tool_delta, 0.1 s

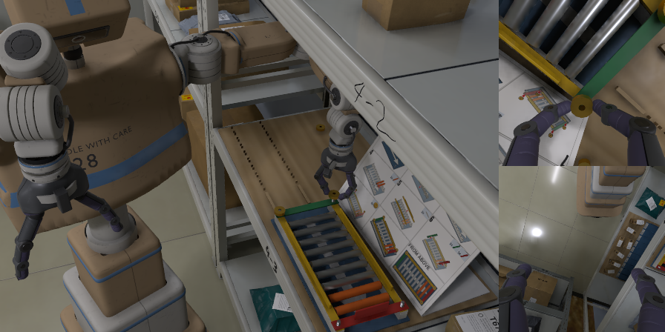R -261 593 530, 0 100 0, 79 0 62, 126, tips 0 -74 146, 0 74 147. L 229 966 1055, 0 100 0, -89 0 46, 23, tips 0 20 145, 0 -20 146. Base. Camera 1046, 0 64 77, 100 0 0

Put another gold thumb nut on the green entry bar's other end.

R500500500 L500499504500500500485t500489496i500516494
